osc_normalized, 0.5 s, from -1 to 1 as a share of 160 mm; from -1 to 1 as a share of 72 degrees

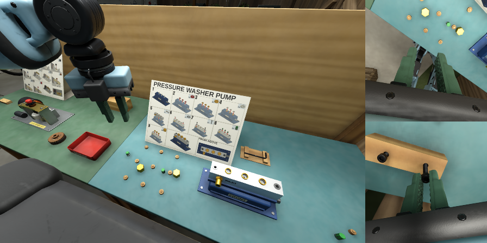R 406 -521 97, 1 1 -100, 87 50 1, 11. L 351 276 314, 0 0 -100, 42 -91 0, 28. Base. Camera 156 28 546, 69 25 -68, 34 -94 0

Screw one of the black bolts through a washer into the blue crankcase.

[0.004, 0.514, 0.489, -0.024, -0.016, 0.265, 0.99, 0.000, 0.000, 0.000, 0.000, 0.000, 0.000, 0.48, 0.000, 0.000, 0.000]
